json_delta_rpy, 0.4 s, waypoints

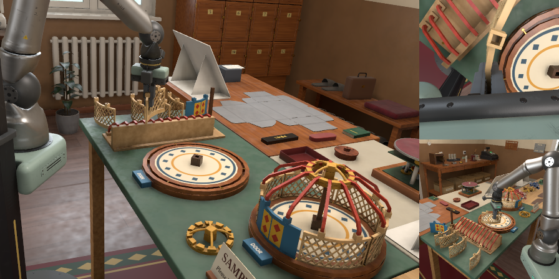R 265 -311 160, 3 0 -100, 3 -100 0, 6. Base. Camera -963 -712 596, 91 14 -39, 19 -98 10

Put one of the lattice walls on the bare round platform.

{"arm": {"position": {"x": -51.0, "y": -46.1, "z": -65.6}, "rotation": {"roll": -0.5, "pitch": -0.4, "yaw": -14.2}, "grip": 0.00}, "base": {"forward": -0.2, "left": -0.2, "turn_left": 0.0}}
